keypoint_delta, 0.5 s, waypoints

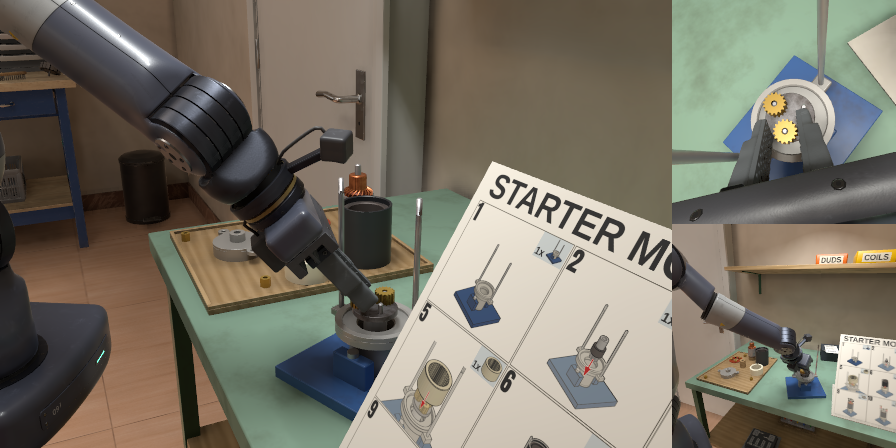R 22 288 581, 63 77 10, 16 0 -99, 24. Camera 394, 0 35 94, 100 1 0

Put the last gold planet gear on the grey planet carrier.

R475470496
